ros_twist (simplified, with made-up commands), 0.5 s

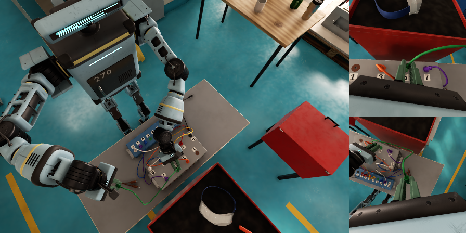R 579 -272 400, 22 13 -97, 54 -84 1, 11. L 659 -32 176, 70 -12 -71, -17 -99 0, 12. Base. Camera 735 -132 1149, -29 26 -92, 63 77 2

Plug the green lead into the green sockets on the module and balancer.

right_twist: {linear: {x: 0.002, y: 0.000, z: -0.004}, angular: {x: 0.00, y: 0.01, z: 0.00}}
right_gripper: {position: 0.000}
left_twist: {linear: {x: 0.000, y: 0.000, z: -0.004}, angular: {x: 0.00, y: 0.00, z: 0.00}}
left_gripper: {position: 0.000}
cmd_vel: {linear: {x: 0.000, y: 0.000}, angular: {z: 0.000}}
